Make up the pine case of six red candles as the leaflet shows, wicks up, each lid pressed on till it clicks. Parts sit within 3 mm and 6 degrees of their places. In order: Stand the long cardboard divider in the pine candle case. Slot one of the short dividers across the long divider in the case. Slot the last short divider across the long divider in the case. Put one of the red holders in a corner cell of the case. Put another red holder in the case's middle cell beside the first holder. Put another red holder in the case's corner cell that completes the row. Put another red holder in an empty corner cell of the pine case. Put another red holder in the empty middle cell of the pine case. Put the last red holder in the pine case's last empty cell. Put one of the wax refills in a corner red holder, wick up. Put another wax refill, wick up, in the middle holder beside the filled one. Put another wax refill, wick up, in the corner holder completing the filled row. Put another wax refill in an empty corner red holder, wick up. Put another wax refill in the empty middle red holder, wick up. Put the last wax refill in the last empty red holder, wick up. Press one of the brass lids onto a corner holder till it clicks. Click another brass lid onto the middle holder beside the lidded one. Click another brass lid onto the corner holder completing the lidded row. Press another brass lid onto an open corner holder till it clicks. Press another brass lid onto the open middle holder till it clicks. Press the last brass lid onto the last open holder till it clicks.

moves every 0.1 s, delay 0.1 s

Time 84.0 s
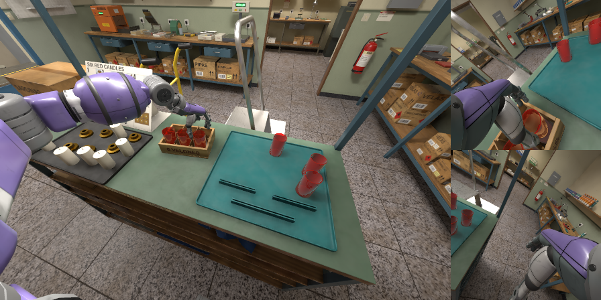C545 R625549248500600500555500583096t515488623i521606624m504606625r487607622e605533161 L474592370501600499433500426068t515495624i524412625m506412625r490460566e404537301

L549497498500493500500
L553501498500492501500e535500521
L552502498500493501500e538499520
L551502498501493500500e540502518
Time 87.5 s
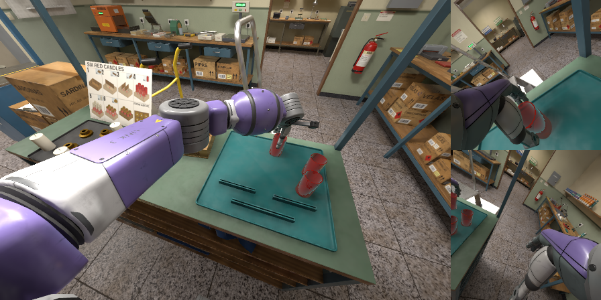C545 R625548248500600500555500583096t515488623i521606624m504606625r487607622e605533161 L556603367500600500467500405066t515494624i524413625m506412625r490460566e479545312

Lt500496500i500505500m500505500
Lt500496500i500505500m500505500
Lt500496500i500505500m500505500
Lt500496500i500505500m500505500
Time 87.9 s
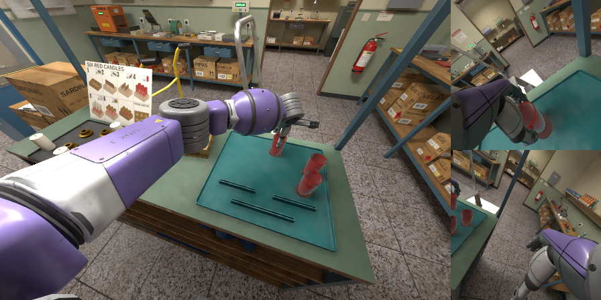C545 R625548248500600500555500583096t515488623i521606624m504606625r487607622e605533161 L556603367500600500467500405052t515488624i524421625m506420625r490460566e479545312

Lt500501500i500501500m500505500
Lm500505500
Lt501494500i499502500m500501500
Lt501484498i499506499m500503499r500500498
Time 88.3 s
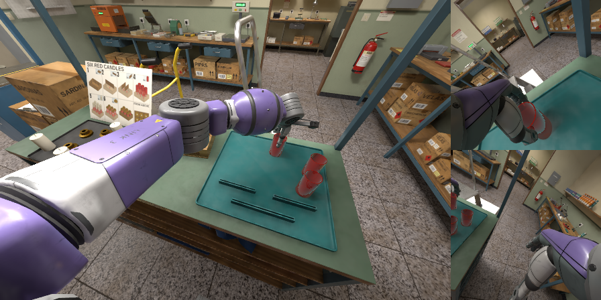C545 R625548248500600500555500583096t515488623i521606624m504606625r487607622e605533161 L556603367500600500467500405050t515489624i524423625m506424625r490460566e479545312

Lt502476496i499510498m500507497r500500497
Li499511498m500509497
Lt501478496i499513498m500512497r500500497
L500495500r500500497
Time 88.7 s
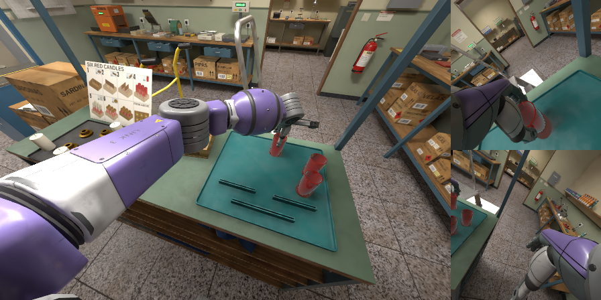C545 R625548248500600500555500583096t515488623i521606624m504606625r487607622e605533161 L556603367500600500467500405047t515485624i524423625m506423625r490460563e479545312

L498485500500499500500e497489503
L489477503500497500500r500500497e488485507
L475473506500494500500e475485510
L461476508500491500500r500499497e465488511
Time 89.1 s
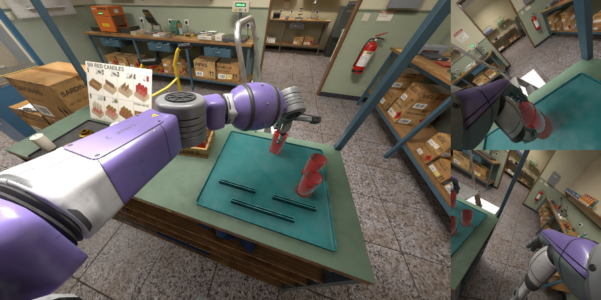C545 R625549248500600500555500583096t515488623i521606624m504606625r487607622e605533161 L554598367500600500469500405046t515485624i524424625m506424625r490460560e477541314

L453480511500489500500e461489510
L450485512499488500500e461492507
L448487511499487500500r500499499e461493505
L447485512500487500500e461492502
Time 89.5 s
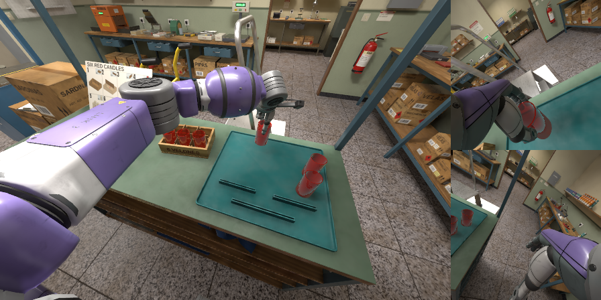C545 R625549248500600500555500583096t515488623i521606624m504606625r487607622e605533161 L535589371500600500484500401046t515485624i524424625m506424625r490459557e461537318

L448486511500488500500e464493500
L448485512500488500500r500499499e466492499
L448486511499487501500e468492497
L449487511499487501500e471493496
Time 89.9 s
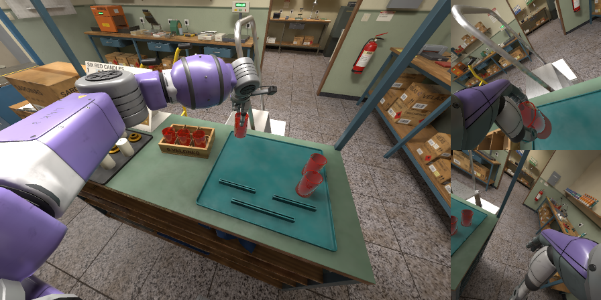C545 R625549248500600500555500583096t515488623i521606624m504606625r487607622e605533161 L510582377501600501506501400046t515485624i524424625m506424625r490458556e441533318

L448485512500488500500e470493494
L448488511500488500500e471494493
L448489512500487500500e474494493
L448492512499487500500
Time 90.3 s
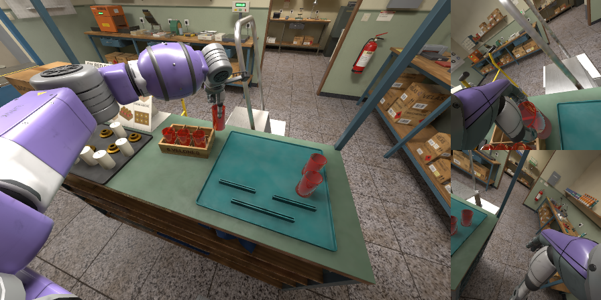C545 R625549248500600500555500583096t515488623i521606624m504606625r487607622e605533161 L490577382501600501522500403046t515485624i524424625m506424625r490457556e431531316

L447495512499488501500
L446497512500488501500
L446500512500487500500
L447501511500488500500e482498491
